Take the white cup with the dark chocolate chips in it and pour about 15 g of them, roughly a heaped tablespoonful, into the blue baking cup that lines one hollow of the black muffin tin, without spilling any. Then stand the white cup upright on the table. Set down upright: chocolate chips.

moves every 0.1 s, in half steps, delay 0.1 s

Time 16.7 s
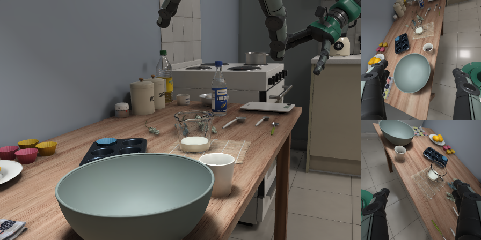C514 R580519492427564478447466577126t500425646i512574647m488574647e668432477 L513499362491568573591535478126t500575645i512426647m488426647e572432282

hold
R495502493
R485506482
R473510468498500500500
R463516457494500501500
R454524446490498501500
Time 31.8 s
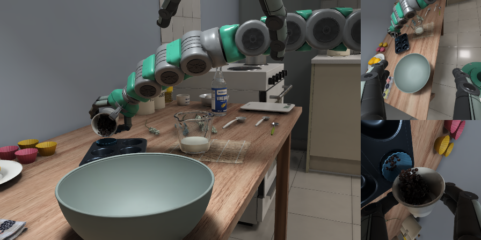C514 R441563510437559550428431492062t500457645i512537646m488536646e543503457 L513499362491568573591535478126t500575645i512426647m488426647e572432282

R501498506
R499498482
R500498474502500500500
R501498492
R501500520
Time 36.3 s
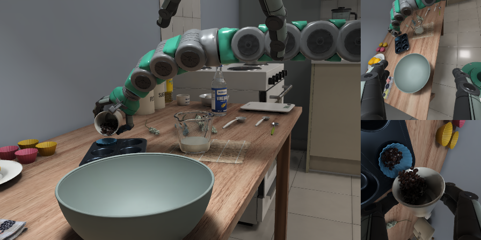C514 R442564514442567547429431511062t500457645i512537646m488536646e542506462 L513499362491568573591535478126t500575645i512426647m488426647e572432282

R507502505482514503500
R507498505480516503500
R511498504480518503500
R510496503480520505500
R510492503481522507500
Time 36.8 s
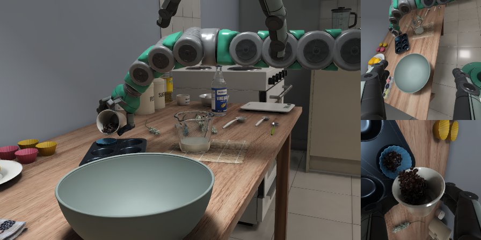C514 R444564515447573543434433533062t500457645i512537646m488536646e541509464 L513499362491568573591535478126t500575645i512426647m488426647e572432282

R510492503479524507500
R512492500479526507500
R516494498479528509500
R514488498479526511500
R510494501487516506500
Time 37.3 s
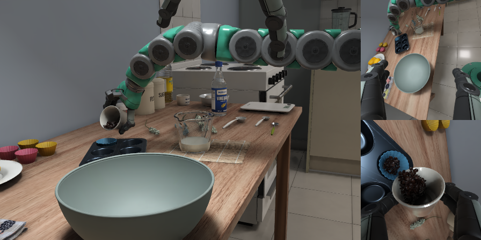C514 R448562515450577541450437559062t500457645i512537646m488536646e541508465 L513499362491568573591535478126t500575645i512426647m488426647e572432282

R504500499494506501500
hold
hold
hold
hold
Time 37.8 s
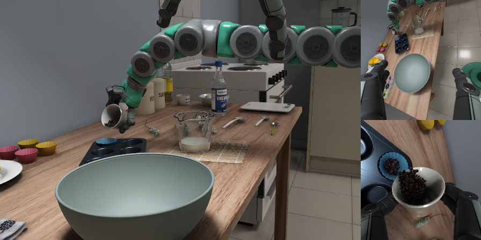C514 R448562515451578539453439564062t500457645i512537646m488536646e542505465 L513499362491568573591535478126t500575645i512426647m488426647e572432282

hold
R508496489498500502500
R519492475496498503500e522434497
R531486461492498503500e534420495
R540490454488496502500
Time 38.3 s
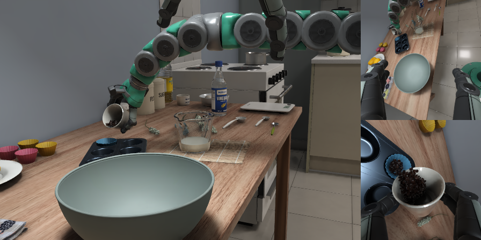C514 R451562511450578538454439564062t500457645i512537646m488536646e544498465 L513499362491568573591535478126t500575645i512426647m488426647e572432282

R545484445484496504500
R550486438483494507500
R557488431479494507500 L500500500
R562488426475492508500
R563486422471492508500
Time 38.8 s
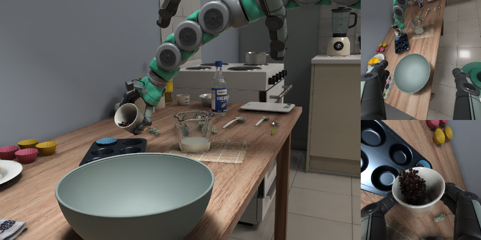C514 R464559496444579524454446571062t500457645i512537646m488536646e554478459 L513499362492568573591535478126t500575645i512426647m488426647e572432282

R563490420471492510500
R567494418469490511500e558452512
R567496416467490511500e564466525
R567498417465490511500e570480538
R565498416465488511500e571494546 L500500500
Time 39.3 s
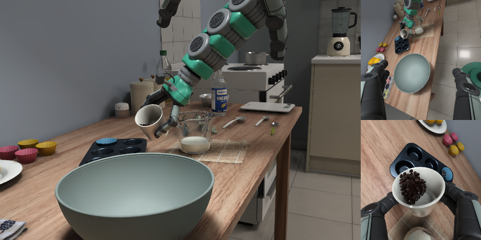C514 R479557477436577502454459579062t500457645i512537646m488536646e569463460 L513499362492568573591535478126t500575645i512426647m488426647e572433282

R563500422467488511500e572510552
R560502425467488511500e575524558
R558506427467490511500e573540558
R560510427468490513500e575556560
R560510425466488513500
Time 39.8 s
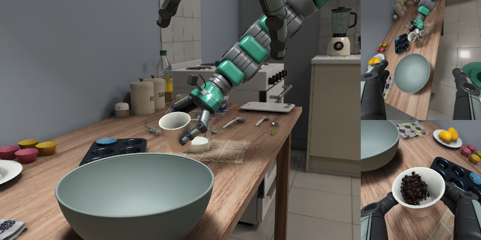C514 R497558453429565473450480584062t500457645i512537646m488536646e589467473 L513499362491568573591535478126t500575645i512426647m488426647e572433282

R562516424466488513500
R560524429468488513500e559584546
R558532429471490510500e543582534
R552538442477492507500e528572526
R540542454485494506500e512560516
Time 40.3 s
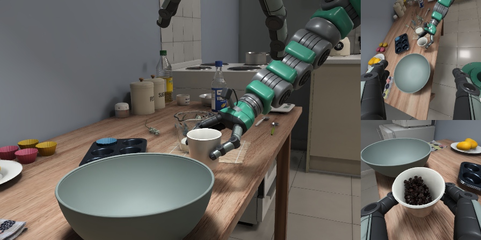C514 R512563433426546452444497583062t500457645i512537646m488536646e607487485 L513499362491568573591535478126t500575645i512426647m488426647e572433282

R528546472492496503500e501548510
R516544486e493534505
R509532493e488520502
R503526495e486512500
R502520498e488508500
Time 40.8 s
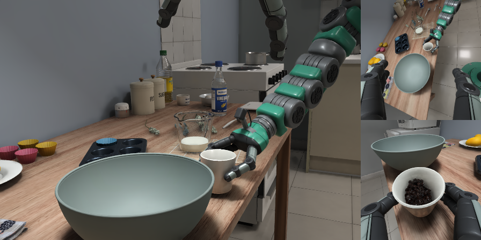C514 R518573426426542448442500582062t500457645i512537646m488536646e609499487 L513499362491568573591535478126t500575645i512426647m488426647e572432282

R502512500e492504499
Re496500501
hold
hold
hold
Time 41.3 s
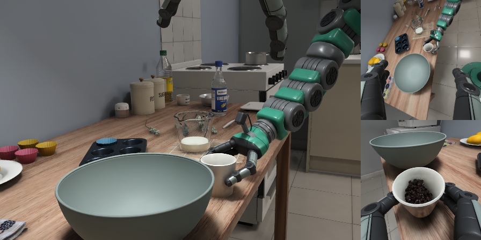C514 R518575426426542448442500582062t500457645i512537646m488536646e607500487 L513499362491568573591535478126t500575645i512426647m488426647e572432282

hold
Rt500513499i500490499m500490499
Rt500503500i500498500m500498500
Rt500499500i500501500m500501500
Rt500499500i500501500m500501500
Rt500498500i500502500m500502500
Rt500498500i500502500m500502500
Rt500494500i500509500m500509500
Rt500491500i500512500m500513500
Rt500494500
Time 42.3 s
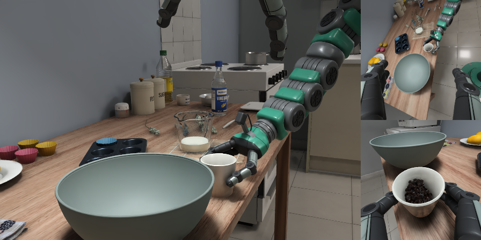C514 R518575426426542448442500582071t500453645i512541647m488541647e607500487 L513499362491568573591535478126t500575645i512426647m488426647e572432282

Rt500498500
hold
hold
R502498502t500498500i500503500m500502500
R509492507m500503500
R518486514m500502500e512480510
